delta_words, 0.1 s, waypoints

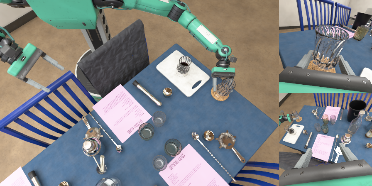R -334 541 292, 65 71 -27, -39 0 -92, 82. L 403 914 395, -8 27 -96, -100 -1 8, 74. Camera 974, -5 92 39, 100 6 0

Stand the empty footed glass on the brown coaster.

R left 1 tipaway 0 L left 1 down 11 away 1 close 10
